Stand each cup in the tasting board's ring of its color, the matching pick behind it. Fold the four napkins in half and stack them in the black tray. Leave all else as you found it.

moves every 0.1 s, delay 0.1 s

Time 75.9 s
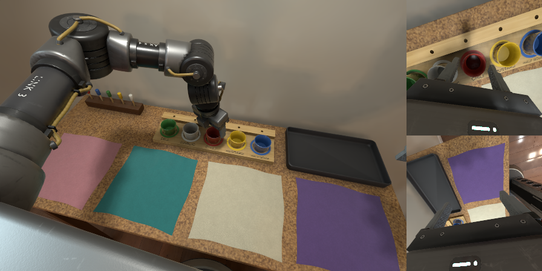C551 R601592291500600500473500404110e641508246 L509632364518596520573500431067e438549348 E516551

L471484512501495500500
L461493516502494499500e464493497
L456497518502493498496
L455497518502493498496
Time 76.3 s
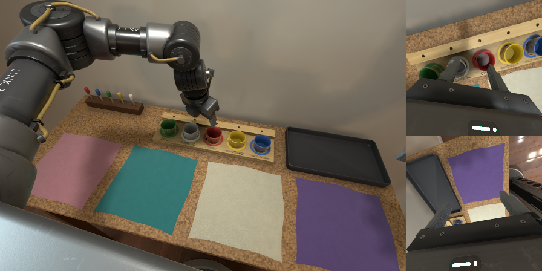C551 R601592291500600500473500404110e640508246 L498625368518596522577501436063e428544347 E516551

L455497518502493499496
L456496518503494499496
L456496517503493499496
L455497517502493499496e463498487
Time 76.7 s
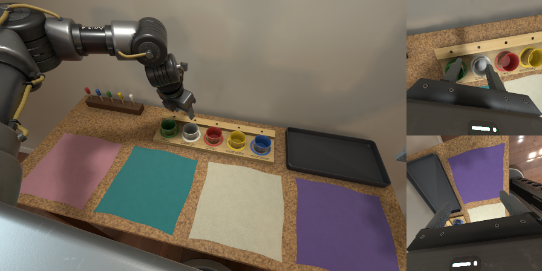C551 R601592291500600500473500404110e641508246 L480624375518595527582501443055e411545344 E516551

L454497518502493499496
L455496519503493499496
L455496518503493499496
L455496518503493498496
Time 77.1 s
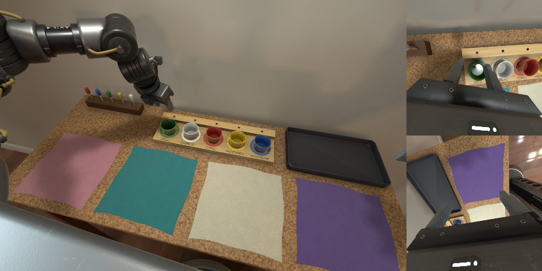C551 R601592291500600500473500404110e641508246 L462622383516593532588501452047e396545338 E516551

L456496518502493498496
L455496518502493499496e475499484
L456497518503493499496e478499485
L457497518503494499496e479501485
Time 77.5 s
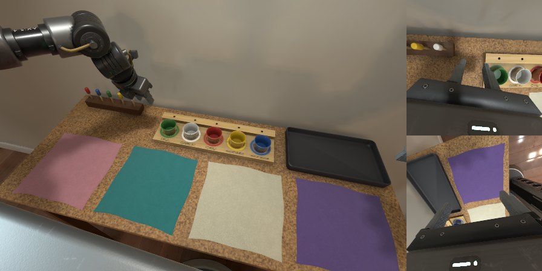C551 R601592291500600500473500404110e641508246 L444621390515592536592500461039e384546332 E516551

L464501518502495499496e485504489
L472504520501496499500e493505495
L484510522501497500500e504504503
L494513522e509506507
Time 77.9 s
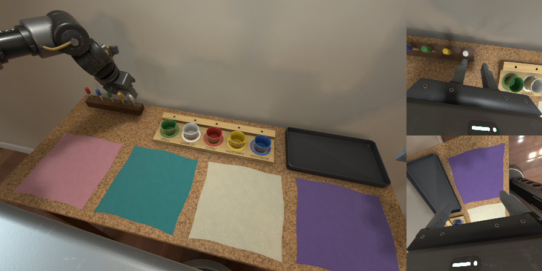C551 R601592291500600500473500404110e641509247 L429621398514591540595500467033e378547328 E516551

L500512518e510507508
L501508512e508504506
L499505506
L499502502
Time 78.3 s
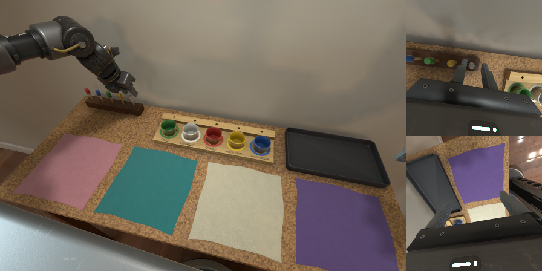C551 R601593291500600500473500404110e641509246 L428626405513591540595500469033e382549330 E516551

hold
hold
hold
L500501500
L500504499
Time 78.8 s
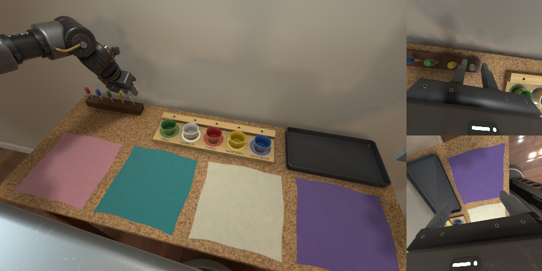C551 R601592291500600500473500404110e641508246 L428626406513591540595500469033e382549331 E516551

L500509499
L501513499
L501516500
L500516500
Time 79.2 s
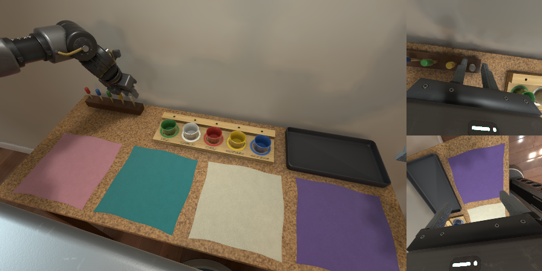C551 R601592291500600500473500404110e641508247 L428629406513591540595500469033e383551331 E516551

L500512500
L500506500
hold
hold
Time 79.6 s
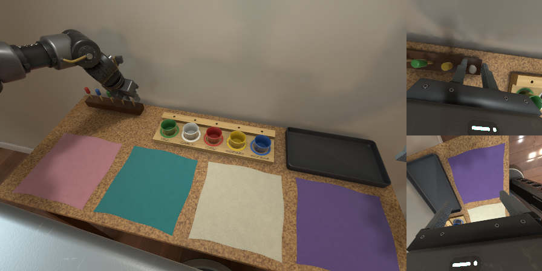C551 R601592291500600500473500404110e641508246 L428634406513591540595500469033e383553331 E516551

hold
L500500500500500500496
hold
L499500500500500500496
L500500499500500500496
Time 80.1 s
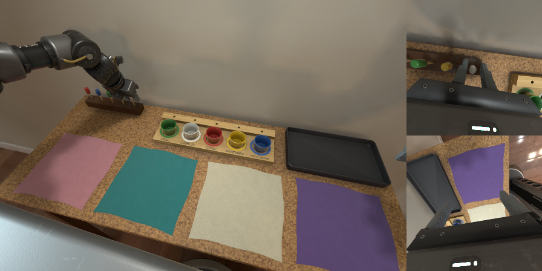C551 R601592291500600500473500404110e641508246 L428634406513591540595500469028e383553331 E516551

hold
L500500500500500500496
hold
L500500500500500500496
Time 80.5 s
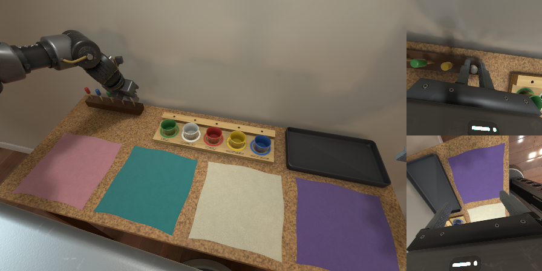C551 R601592291500600500473500404110e641508247 L428634406513591540595500469021e383553331 E516551

hold
L500500500500500500496
hold
L500500500500500500496
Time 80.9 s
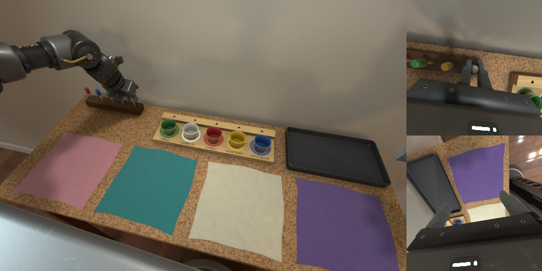C551 R601592291500600500473500404110e641508246 L428634406513591540595500469014e383553331 E516551

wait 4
L500498500
L500495500
L500490500
L500485499
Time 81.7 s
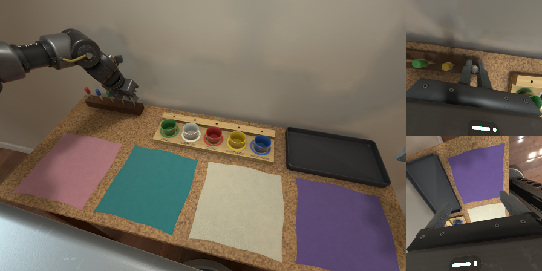C551 R601592291500600500473500404110e641508246 L428633406513591540595500469014e383553331 E516551

L500482499
L500481500
L500483500
L500483500
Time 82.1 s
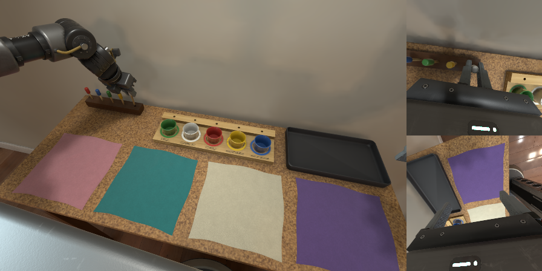C551 R601592291500600500473500404110e641508247 L428626406513591540595500469014e382550331 E516551

L500488500
L501492500
hold
hold
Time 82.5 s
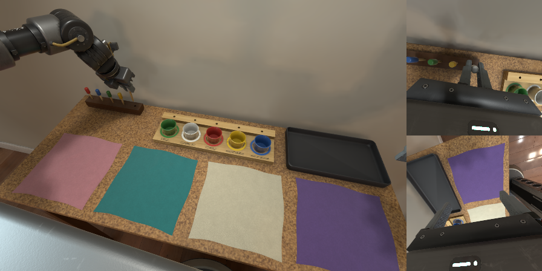C551 R601592291500600500473500404110e641508247 L428622406513591540595500469014e382548330 E516551

L500500500
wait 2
L509497495e501494500
L520494490
L532492485500502500500
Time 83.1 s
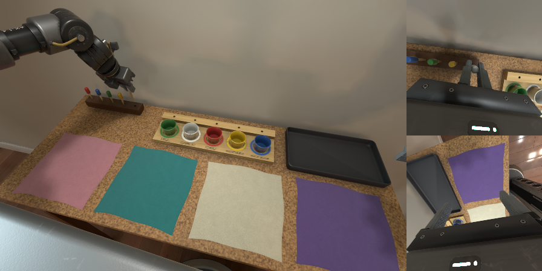C551 R601592291500600500473500404110e641508246 L429621405513591540595500469014e382547330 E516551

L540493484500503500500
L545496484500504500500
L546500485499505500500
L547501485499507500500e523498513
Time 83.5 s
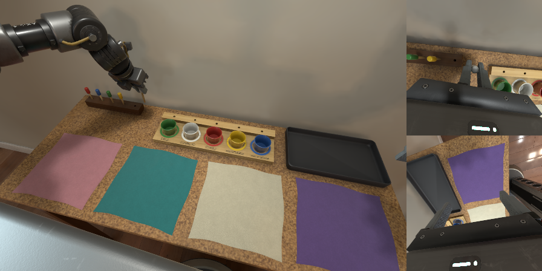C551 R601592291500600500473500404110e641508247 L444619399514590540594501466014e387545334 E516551

L547501486500507500500e525497513
L547500486500507499500e527496513
L548501485500507499500
L548500485500507500500
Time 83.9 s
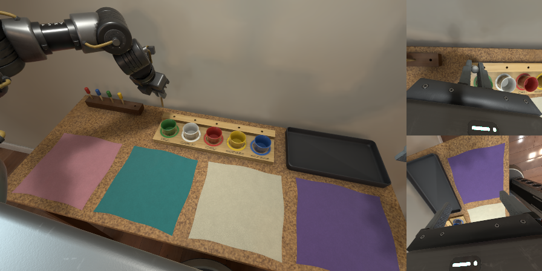C551 R601592291500600500473500404110e641508246 L463619393518591538590500457014e397545339 E516551

L547501485500506500500
L547501486500506500500
L544502486500506500500
L533507490500505500500e526503507
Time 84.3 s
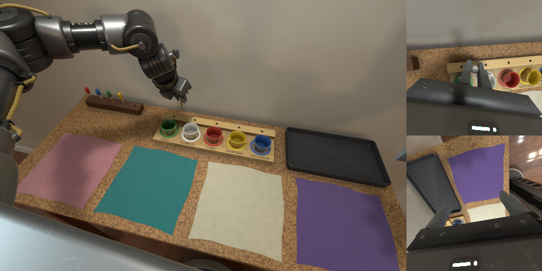C551 R601592291500600500473500404110e641508246 L482620387522591537586500449014e410545344 E516551

L520513493e516505504
L508516497
L502514499
L499508500
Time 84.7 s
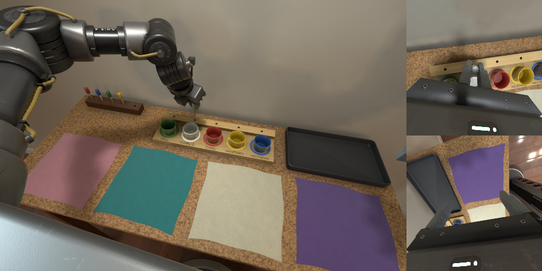C551 R601592291500600500473500404110e640508247 L492624384523591535584500445014e418547346 E516551

hold
L500500500
hold
hold
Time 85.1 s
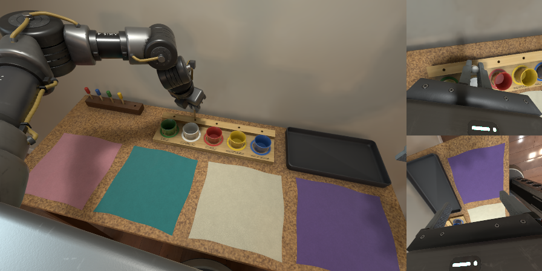C551 R601592291500600500473500404110e641508246 L492626384523591536584500445014e418548346 E516551

L500501500
L501502500
L501504500
L500506500
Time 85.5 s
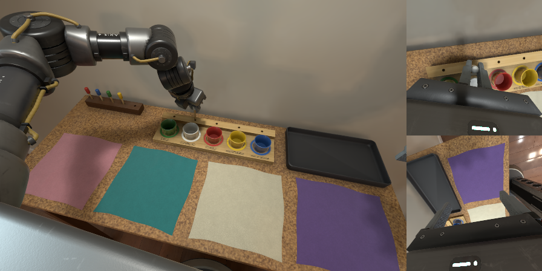C551 R601592291500600500473500404110e641508246 L492627384523591536584500445014e418549346 E516551

L500508500
L500508500
L500509500
L500508500
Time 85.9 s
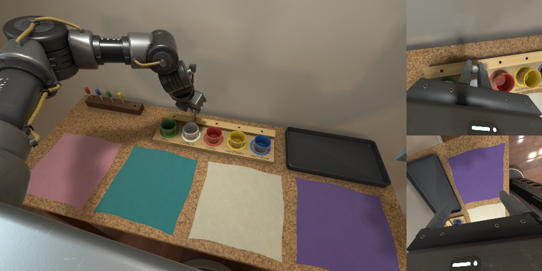C551 R601592291500600500473500404110e641508246 L492630384523591536584500445014e419550346 E516551

L500507500
L500505500
hold
hold
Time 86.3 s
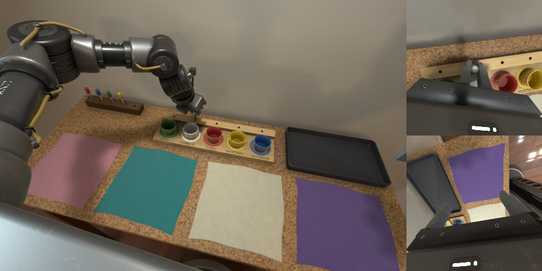C551 R601592291500600500473500404110e641508246 L492633384523591536584500445014e419552346 E516551

hold
L500500500500500500517
hold
hold
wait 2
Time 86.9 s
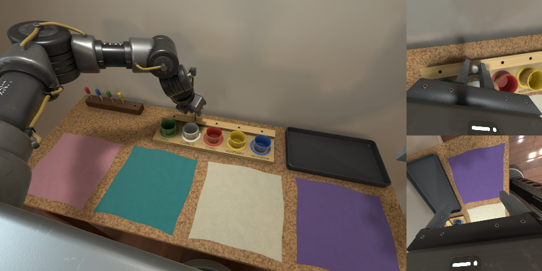C551 R601592291500600500473500404110e641508246 L492633384523591536584500445029e419553346 E516551

hold
hold
hold
L500493499
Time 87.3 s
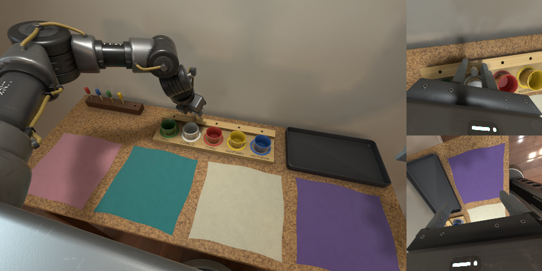C551 R601592291500600500473500404110e641508246 L492633384523591536584500445031e419553346 E516551

L500484499
L500475500
L498471500
L488475503500499500500e490482497
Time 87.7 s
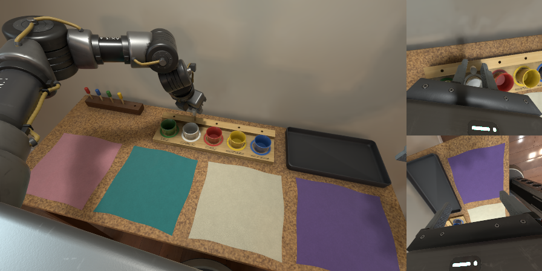C551 R601592291500600500473500404110e641508246 L492627384523591536584500445031e418550346 E516551

L477483507500498500500e482486495
L465493511500497500500
L458498514500496500500
L454500515500496500500
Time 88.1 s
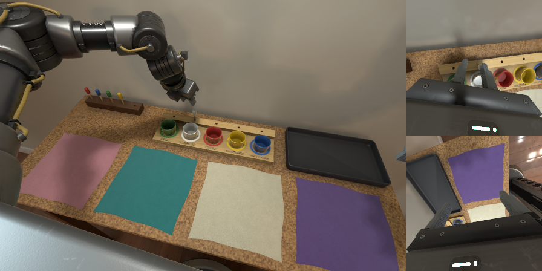C551 R601592291500600500473500404110e640508247 L484620387522590536585500447031e411544344 E516551

L454500515500496500500
L455501514500495500500
L455501514500495500500e472498487
L455500514500495500500
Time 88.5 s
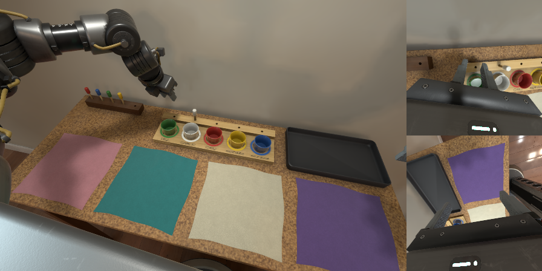C551 R601592291500600500473500404110e641508246 L466620393520590538588500453031e398546339 E516551

L454500514500496500500
L454500514500496500500
L453500515500495500500
L454500515500495500500
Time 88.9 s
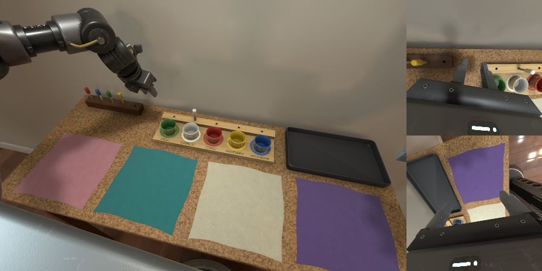C551 R601592291500600500473500404110e641508246 L447620399518590539591500458031e388546334 E516551

L454500514500495500500
L454500514500495501500e486499490
L456501514500496501500e488499491
L461503513501496500500e491500493
